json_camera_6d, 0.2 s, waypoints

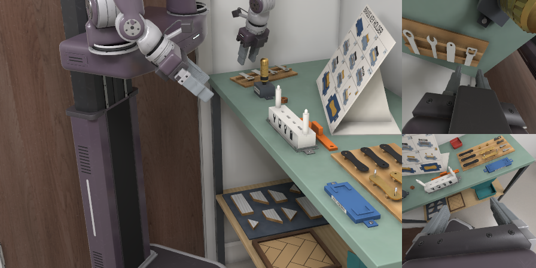R 7 -111 1428, 73 58 36, 8 45 -89, 94. L 155 -254 2056, -17 71 69, -83 27 -48, 36. Base. Camera 737, -4 -90 -43
{"right": {"position": [0.007, -0.111, 1.428], "rotation": [0.677, -0.680, -0.280, 0.079, 0.446, -0.892], "gripper": 0.094}, "left": {"position": [0.155, -0.254, 2.056], "rotation": [0.529, 0.652, -0.544, -0.832, 0.273, -0.483], "gripper": 0.036}, "base": [0.000, 0.000, 0.000]}

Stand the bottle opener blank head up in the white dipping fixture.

{"right": {"position": [0.007, -0.111, 1.428], "rotation": [0.677, -0.680, -0.280, 0.079, 0.446, -0.891], "gripper": 0.094}, "left": {"position": [0.154, -0.239, 2.067], "rotation": [0.455, 0.700, -0.551, -0.874, 0.231, -0.428], "gripper": 0.036}, "base": [0.000, 0.000, 0.000]}
